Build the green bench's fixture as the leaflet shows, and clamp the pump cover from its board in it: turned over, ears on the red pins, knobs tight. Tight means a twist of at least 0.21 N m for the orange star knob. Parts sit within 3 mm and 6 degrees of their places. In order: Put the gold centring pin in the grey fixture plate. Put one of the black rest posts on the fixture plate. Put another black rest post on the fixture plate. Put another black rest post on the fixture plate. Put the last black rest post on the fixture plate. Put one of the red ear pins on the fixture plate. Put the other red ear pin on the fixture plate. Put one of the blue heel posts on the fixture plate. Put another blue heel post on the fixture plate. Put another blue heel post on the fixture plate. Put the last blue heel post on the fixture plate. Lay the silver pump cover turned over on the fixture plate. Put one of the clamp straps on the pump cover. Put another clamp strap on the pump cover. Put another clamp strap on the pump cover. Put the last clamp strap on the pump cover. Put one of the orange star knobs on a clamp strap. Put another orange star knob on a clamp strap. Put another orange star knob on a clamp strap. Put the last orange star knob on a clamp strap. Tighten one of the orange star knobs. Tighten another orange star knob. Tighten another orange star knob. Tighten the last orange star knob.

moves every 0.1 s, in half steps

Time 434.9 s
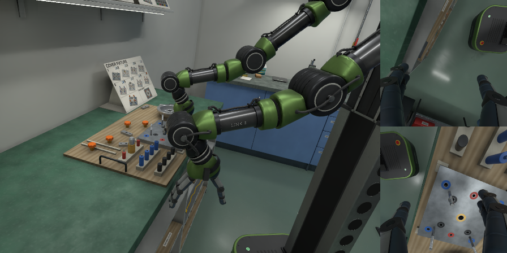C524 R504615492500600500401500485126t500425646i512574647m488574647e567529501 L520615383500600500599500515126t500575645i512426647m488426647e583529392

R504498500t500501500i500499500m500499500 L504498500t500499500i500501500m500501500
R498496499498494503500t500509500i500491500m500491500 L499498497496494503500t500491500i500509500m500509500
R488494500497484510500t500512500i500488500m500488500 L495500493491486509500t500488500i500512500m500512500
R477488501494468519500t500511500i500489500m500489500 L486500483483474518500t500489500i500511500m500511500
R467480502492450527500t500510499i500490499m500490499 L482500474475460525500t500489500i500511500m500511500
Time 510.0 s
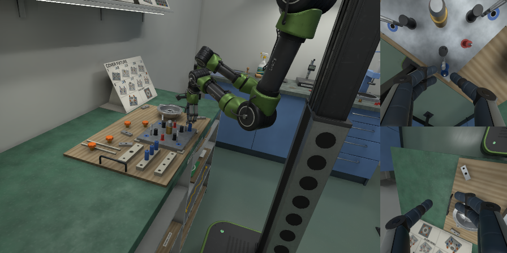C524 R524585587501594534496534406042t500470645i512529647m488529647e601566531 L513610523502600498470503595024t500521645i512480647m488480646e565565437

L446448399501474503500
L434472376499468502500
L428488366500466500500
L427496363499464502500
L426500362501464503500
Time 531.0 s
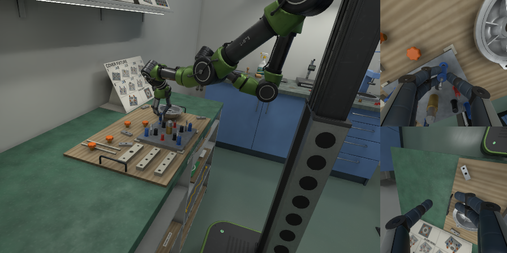C524 R524585587501594534496534406042t500470645i512529647m488529647e602566531 L476615537500600500579500561008t500513645i512487646m488488647e524539469

Lt500496498i500504498m500504498
hold
Lt500495498
Lt500493497i500505498m500505498
Lt500492497i500506498m500507498
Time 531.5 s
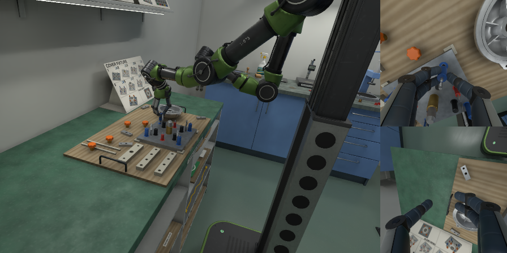C524 R524585587501594534496534406042t500470645i512529647m488529647e602566531 L476615537500600500579500561008t500513645i512487646m488488646e524539469

L503498499t500491497i500507498
Lt500491496i500508497m500508497
L504498500495500504500
L506500501492500510500t500492497i500507497m500507497
L508504502492500510500t500493498
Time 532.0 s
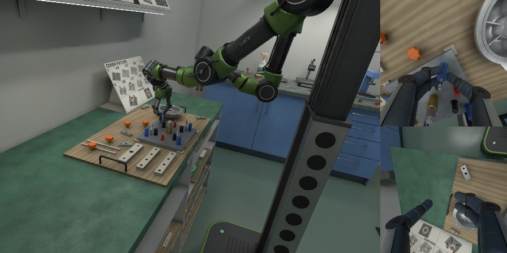C524 R524585587501594534496534406042t500470645i512529647m488529647e602566531 L477615537497600497579504561008t500513645i512487646m488488646e525539470

L506508501
L504510497i500506498
L502510497m500506498
L502512497t500493497i500505498m500505498
L501512498t500494497
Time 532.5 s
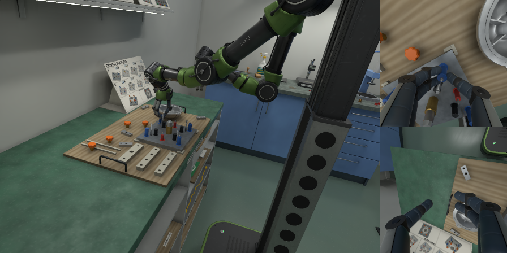C524 R524585587501594534496534406042t500470645i512529647m488529647e602566531 L477618537496600496579506561008t500513645i512487646m488488646e526539470

L501512498
L501510498t500495498i500505498m500505498
Lt500493498
Lt500492497i500507498m500507498
Lt500491497
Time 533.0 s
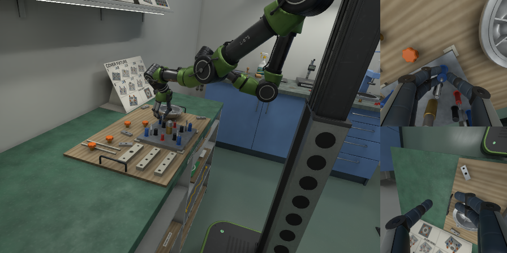C524 R524585587501594534496534406042t500470645i512529647m488529647e602566531 L477620537496600496579506561008t500513645i512487646m488488646e525538471

Lt500492497
Lt500493497i500506498m500506498
Lt500495498i500504498m500504498
Lt500498499i500501499m500501499
Lt500501500i500499500m500499500
Lt500502500i500498500m500498500
Lt500503500i500497500m500497500
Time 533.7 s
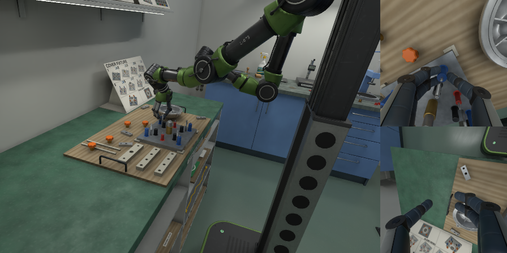C524 R524585587501594534496534406042t500470645i512529647m488529647e602566531 L477620537496600496579506561011t500514645i512486646m488487647e525538471

Lt500504500i500496500m500496500
Lt500506500i500494500m500493500
Li500496500m500495500
hold
hold
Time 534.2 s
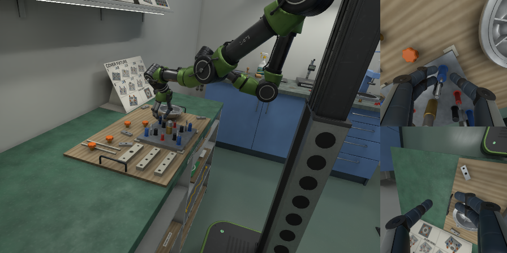C524 R524585587501594534496534406042t500470645i512529647m488529647e602566531 L477620537496600496579506561024t500521645i512480646m488480647e525538471

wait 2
L502496497
L502480497
L502456497
L504422497
L500394496501502503500t500505500i500495500m500495500
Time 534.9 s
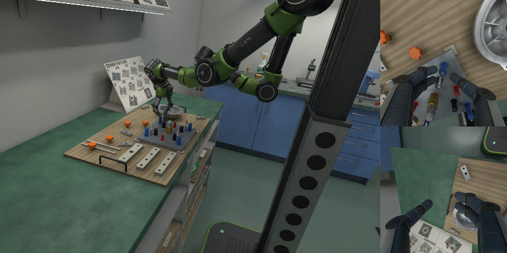C524 R524585587501594534496534406042t500470645i512529647m488529647e602566531 L477611537496600496579506561024t500521645i512480646m488480647e527540470

L492384482505516512500t500513500i500487500m500487500
L479388468511534522500t500521500i500479500m500479500
L469416453516550532500t500526500i500474500m500474500
L460442444520560539500t500521500i500478500m500478500
L456468439521564541500
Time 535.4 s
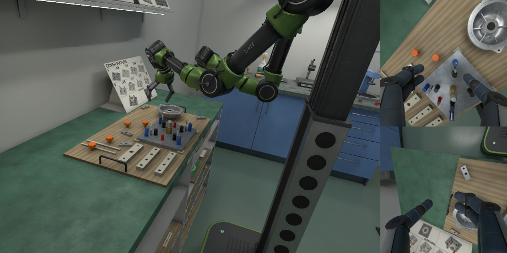C524 R524585587501594534496534406042t500470645i512529647m488529647e602566531 L471592530477597511591518537080t500549645i512452647m488452647e531548462

R498498495 L454482438522564542500t500506500
R482496483502502501500 L456490439522564542500
R460492469503504499500 L456496439522564542500
R427492446505508498500 L456498439522564542500
R400494426505512498500 L453502440522564542500
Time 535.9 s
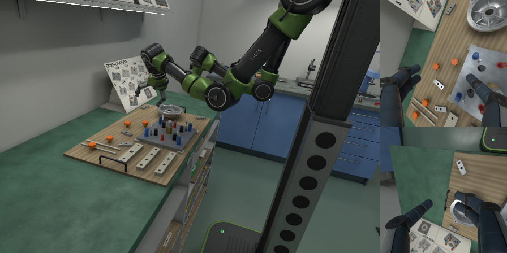C524 R518585583502594535494535407042t500470645i512529647m488529647e596566532 L461590519462584539591541501088t500553646i512448647m488448647e536555450

R381498410507514499500 L453502440522564542500
R372500406507514499500 L453502440522566542500
R375512407507514499500 L453500440524566543500
R384528412505514498500 L455502441524564543500
R406556427504512500500 L456500443522562542500
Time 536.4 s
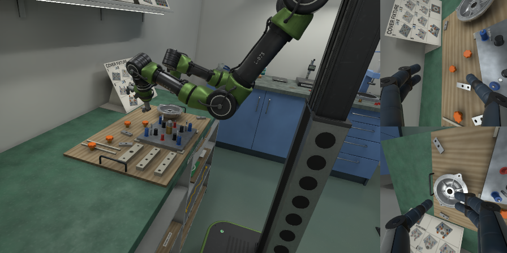C524 R489588562508591541483541411042t500470645i512529647m488529647e570559528 L450590506467560573563572470088t500553646i512448647m488448647e537558440

R426580443502508501500 L460500448520556539500
R453600465502506501500 L468500459515546531500
R472606480 L477500471512534523500
R490596492 L487500486
R499576497 L496498495503508506500
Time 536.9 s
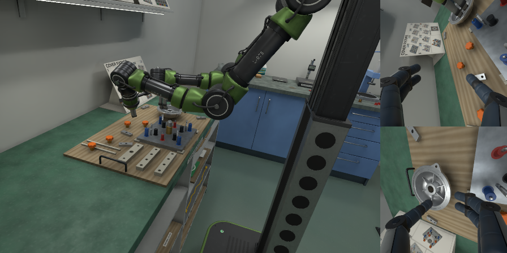C524 R480608556510590542480543412042t500470645i512529647m488529647e557552525 L444591499480546586539585464088t500553646i512448647m488448647e532556435

R503546499
L504498500
hold
hold
hold
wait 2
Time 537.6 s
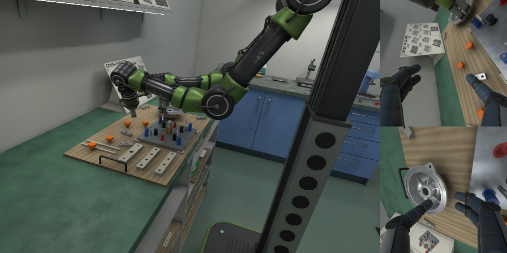C524 R480613556509591541480542412042t500470645i512529647m488529647e556551525 L444591499479546586538585463088t500553646i512448647m488448647e532556435

hold
hold
R503498502 L503498502
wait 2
R505510507
R507526516500498500500
R509540521
R509548525t500504500i500496500m500496500
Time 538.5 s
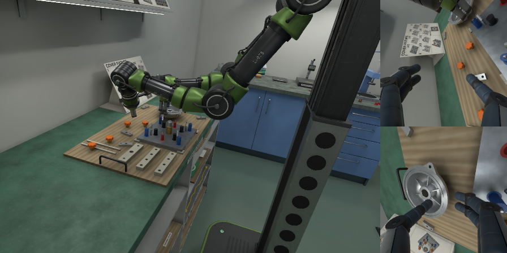C524 R481615557509590542481543412042t500470645i512529647m488529647e556551526 L444591499479546586538585463088t500553646i512448647m488448647e532556435

R510544524499498502500t500505500i500495500m500495500
R509538521i500495500m500495500
R507522513t500505500i500495500m500495500
Rt500505500i500495500m500495500
Ri500495500m500495500
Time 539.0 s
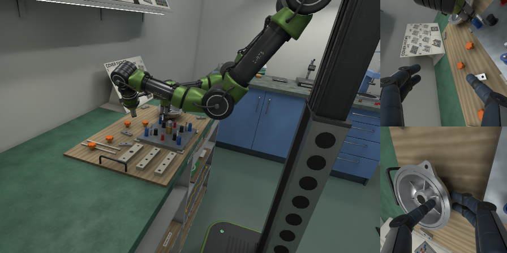C524 R482624562508591541481542411029t500477645i512522647m488522647e556551527 L444591499479546586538585463088t500553646i512448647m488448647e532556435

R502500501t500505500i500495500m500495500
Rt500505500i500495500m500495500
R502498501i500495500m500495500
Rt500505500i500495500m500495500
Rt500505500i500495500m500495500
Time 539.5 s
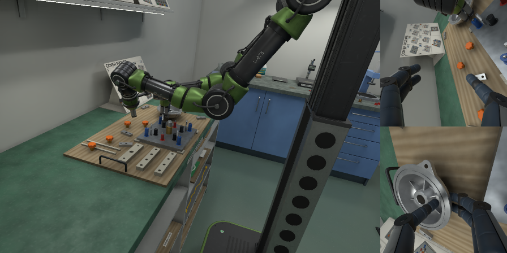C524 R482624562508591541481542411015t500483645i512515647m488515647e555551527 L444591499479546586538585463088t500553646i512448647m488448647e532556435

Ri500495500m500495500
Rt500505500i500495500m500495500
Rt500505500i500495500m500495500
Ri500495500m500495500
Rt500501500i500499500m500499500
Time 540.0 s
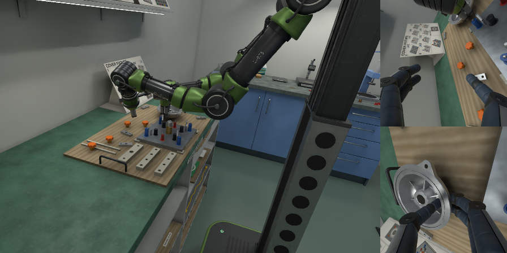C524 R482624562508591541481542411004t500489646i512510647m488510647e556551527 L444591499479546586538585463088t500553646i512448647m488448647e532556435

Rt500508496i500493497m500493497
Rt500516491i500487493m500486493
Rt500522487i500482490m500482490
R503490502492498502500i500483491
R503482502482500504500t500520489i500483492
R504470505467500507500m500483492
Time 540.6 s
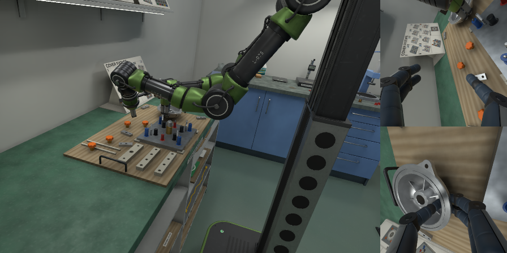C524 R482623562507592537482538409000t500491644i512508646m488509646e558552528 L444591499480546586538585463088t500553646i512448647m488448647e532556435

R503460506456500510500 L504496500
R506454510446500511500
R506452515442500513500
R507454520440498513500
R507456524440498513500 L504500500
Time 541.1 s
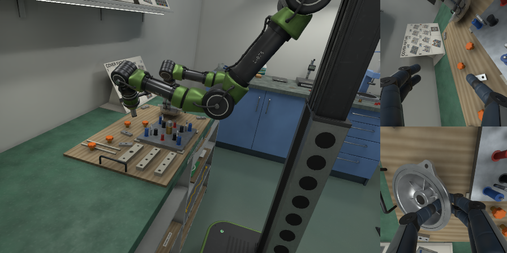C524 R483615564499600495480495402000t500491644i512508646m488508646e565556535 L444590500480546586538585463088t500553646i512448647m488448647e532556435

R508458530440496513500 L516500511500504500500
R510454535440496513500 L534500526500510500500
R512452541439496512500 L560502545500518500500
R512450544439494512500 L580502561498522499500
R512444544439494512500 L593504571499526497500
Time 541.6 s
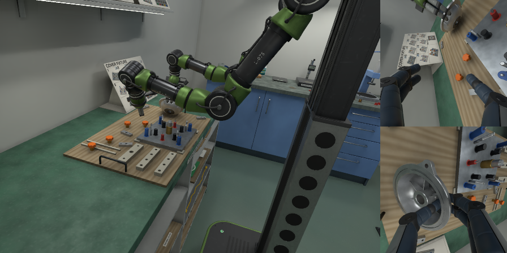C524 R484606571492587452486451414000t500490645i512508646m488508646e566555547 L454591508488547587535584459088t500553646i512448647m488448647e535558437

R514434540440492513500 L600504576499528497500
R519424531443490516500 L600504579501530498500
R524422518445488520500t500522488i500486493m500486494 L600506579501530498500
R531430499447486525500 L599504578501530498500
R532442479451486530500t500524487i500488494m500489495 L594504578501528498500
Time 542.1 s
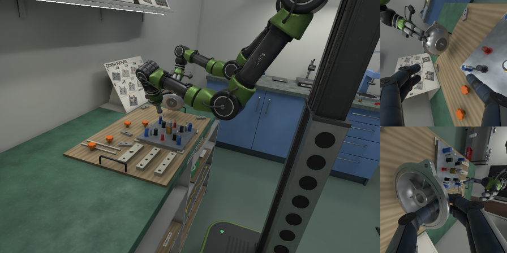C524 R488592576488558420501419441000t500488646i512506645m488505645e565552559 L475593526508547588526584452088t500553646i512448647m488448647e541559442

R535462453460486535500 L579502581500522500500
R534478439472488535500 L560502582500516500500
R529496436483490530500 L538500580500510500500
R522506444492492523500 L523498574
R514506462497496514500 L511498566
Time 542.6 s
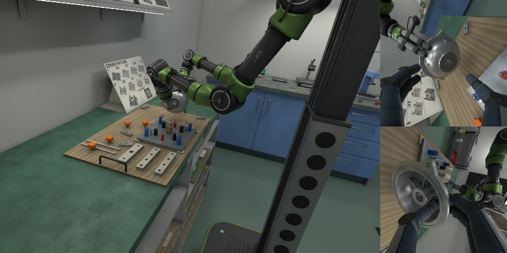C524 R494590564484541410523413456000t500488645i512506645m488505645e575557554 L486593543517547586522584450088t500553646i512448647m488448647e541557449

L506498554
R503496495 L504498534
L504498514500500500500
hold
hold
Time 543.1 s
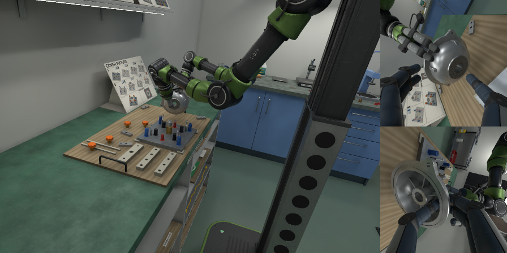C524 R494591563484541410524413456000t500488645i512506645m488505645e577558553 L486593550517548586522584450088t500553646i512448647m488448647e539555454

hold
hold
hold
Rt500524486m500491495
hold
hold
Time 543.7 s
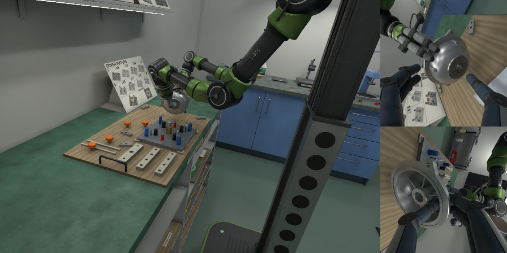C524 R495591563484541410524413456000t500489645i512506645m488505645e577558553 L486593550517548586522584450088t500553646i512448647m488448647e539555454

hold
hold
R503492495 L501498494
R502492492 L502498492
hold
hold
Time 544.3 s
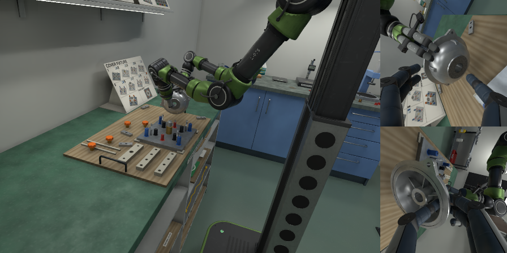C524 R495591562484541410524413456000t500489645i512506645m488505645e577559552 L486593549517548586522584450088t500553646i512448647m488448647e539555453

L502496497
R503494499
hold
L502500505502502492500
L501504514503504483500
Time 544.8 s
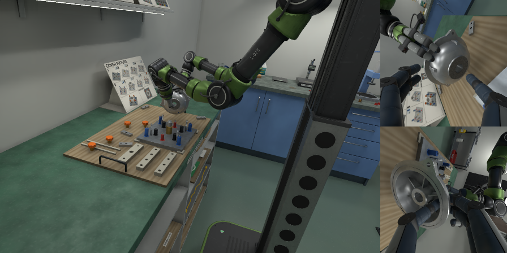C524 R495591562484541410524413456000t500489645i512506645m488505645e577559552 L486593550519547586523583450088t500553646i512448647m488448647e539555454

L502504524505504480500
R501494498499500502500 L503504531504504481500
L505502532502502488500
Rt500525486m500491496 L505498532
R504492497 L507498529
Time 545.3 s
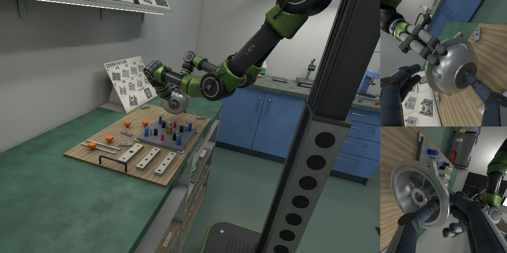C524 R494591562484540410525413457000t500489645i512507645m488505645e577559552 L486594557525543587531581451088t500553646i512448647m488448647e533550460

L506496526t500498500i500503500m500502500
L504496518t500489500i500511500m500510500
L502496508499500502500t500488500i500512500m500511500
L502500501497502501500t500501500i500512500m500511500
L503500499497502501500i500512500m500512500
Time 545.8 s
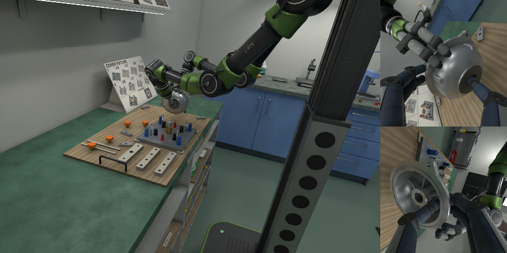C524 R494591562484540410525413457000t500489645i512507645m488505645e577559552 L487595560526544586531581450073t500549646i512460647m488459647e531548463

L505500498496502500500i500503500m500512500
L506502497493502501500i500498500m500511500
L506504497493504501500t500490500i500503499m500502499
L505504498493504501500t500479499i500512498m500506498
L505506498493504501500t500470496i500520496m500512496
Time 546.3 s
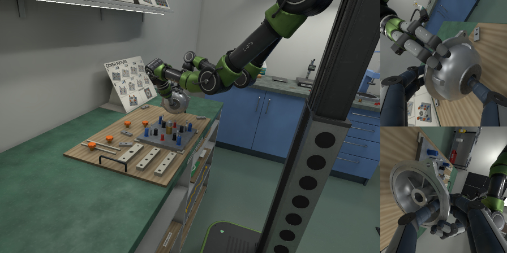C524 R494591562484540410525413457000t500489645i512507645m488506645e577559552 L487596561528548583529578445062t500544645i512465646m488466646e530546464

L505504498493504501500t500477497i500517497m500516496
L505502498493502501500t500476495i500522495m500522495
Ri500489496m500489495 L504500497492502502500t500478495i500522495m500521496
L505500496492502502500i500521496m500519497
L506502497493504501500i500519497
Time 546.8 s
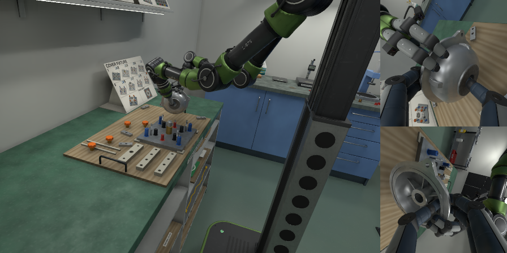C524 R495591562484540410525413457000t500489645i512507646m488506646e577559552 L488597561529553580528575440051t500539644i512471645m488471645e529544467

hold
hold
Rt500525486i500487495m500491496
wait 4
R501496498t500516492i500492497m500494498
Rt500503499i500499500m500499500
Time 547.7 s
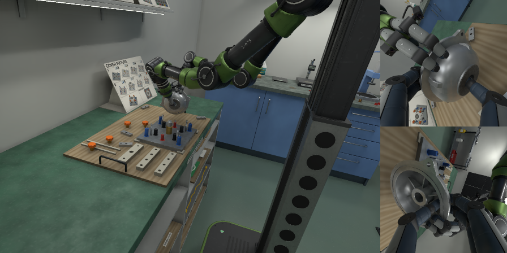C524 R495591562484540410525413457000t500489645i512507646m488506646e577559552 L488598561530554579527574439051t500538644i512471645m488471645e529543468

Rt500499500i500501500m500501500
Rt500498500i500503500m500503500
Rt500498499i500504500m500504500
Rt500497499i500509500m500509500
Rt500488499i500516501m500517501
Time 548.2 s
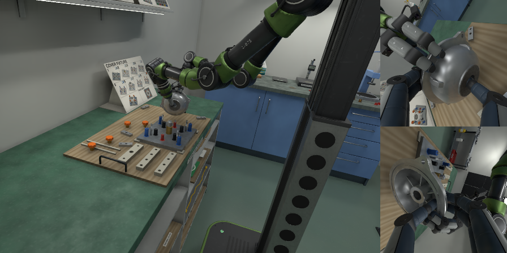C524 R494591562484540410525413457012t500481646i512511646m488510646e577559552 L488599561530554579527574439051t500540644i512472646m488473645e529543468

Rt500485499i500517501m500518501 Lt500475496m500515497
Rt500485498
Rt500496500i500507500m500507500
Rt500502501
hold
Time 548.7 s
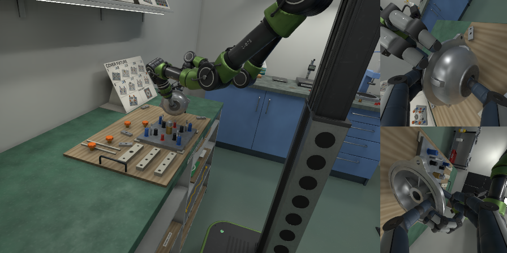C524 R494591562484540410525413457043t500468645i512528647m488527647e577559552 L488599561530554579527574439051t500542644i512473646m488474645e529543468

hold
hold
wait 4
R503494502
R506488515 Li500515496m500512498
R508482530
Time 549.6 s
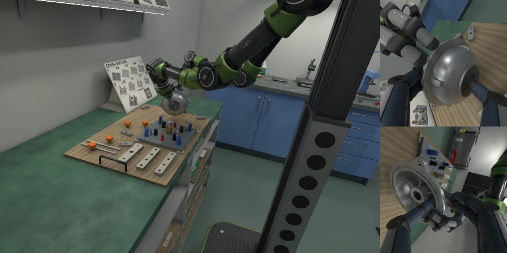C524 R495590564484540410525413457041t500470646i512528647m488528647e577558553 L488598561530554579527574439051t500542644i512473646m488474645e529543468

R511476543
R512474548
R514474553502502501500
R517474555503504502500 L500492496499502502500
R523472566505510503500 L500488496495510504500
